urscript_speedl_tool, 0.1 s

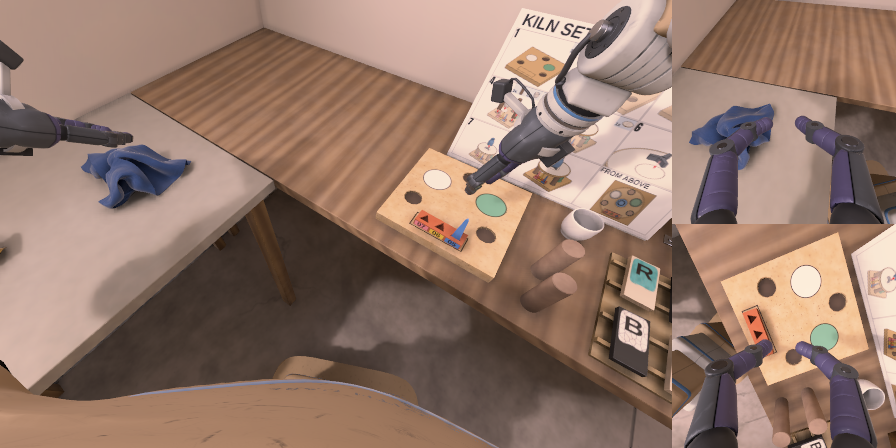R 243 344 318, -12 97 21, 87 0 50, 27, tips 0 -22 146, 0 21 147. L -353 289 367, 26 67 69, 94 0 -35, 25, tips 0 21 146, 0 -21 146. Base. Camera 479, 0 83 56, 100 0 0

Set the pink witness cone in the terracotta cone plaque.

speedl(in_tool([-0.003, 0.002, -0.001, 0.00, 0.00, 0.00]), a=5) # right
rq_move(201) # right
set_thumb([0.000, 0.000, 0.000]) # right
set_index([0.000, 0.000, 0.000]) # right
speedl(in_tool([0.002, 0.007, -0.003, 0.00, 0.00, 0.00]), a=5) # left
rq_move(203) # left
set_thumb([0.000, 0.000, 0.000]) # left
set_index([0.000, 0.000, 0.000]) # left
set_base([-0.030, -0.232, -0.24])
